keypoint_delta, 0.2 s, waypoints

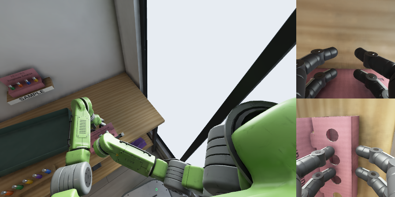R -235 767 276, -25 89 38, 49 45 -74, 30, tips 19 -23 146, 18 23 146, -18 23 146, -18 -24 147. L -307 763 344, 1 100 -2, 83 0 55, 24, tips 18 20 146, 18 -20 146, -18 -20 147, -18 21 146. Base. Camera 812, 0 79 61, 100 0 0

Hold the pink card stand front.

R500506499498498505502502499t500500500i500500500m500500500r500501500 L500500497496500499504500505t500500501i500499500m500500500r500499501 B500500500
